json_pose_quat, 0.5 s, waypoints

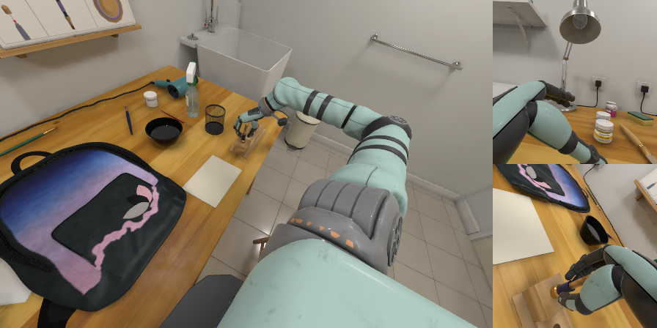R 387 -524 94, -1 -1 -100, 82 58 -1, 18, tips 12 24 104, 20 55 105, 6 55 105. L 341 449 120, 74 -52 -43, -67 -62 -41, 81, tips 13 10 103, 18 -89 104, 3 -89 105. Base. Head -55 43. Camera 151 -69 530, 26 -60 -76, -80 -57 18
{"right": {"position": [0.387, -0.524, 0.094], "rotation": [0.001, -0.460, -0.888, 0.004], "gripper": 0.018, "thumb": [0.012, 0.024, 0.104], "index": [0.020, 0.055, 0.105], "middle": [0.006, 0.055, 0.105]}, "left": {"position": [0.341, 0.449, 0.120], "rotation": [0.038, 0.725, -0.436, 0.532], "gripper": 0.081, "thumb": [0.013, 0.010, 0.103], "index": [0.018, -0.089, 0.104], "middle": [0.003, -0.089, 0.105]}, "base": [0.000, 0.000, 0.000], "head": [-0.960, 0.749]}

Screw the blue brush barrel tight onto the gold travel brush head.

{"right": {"position": [0.389, -0.524, 0.095], "rotation": [-0.001, -0.015, -1.000, -0.001], "gripper": 0.019, "thumb": [0.012, 0.023, 0.105]}, "left": {"position": [0.341, 0.449, 0.119]}, "head": [-0.959, 0.748]}
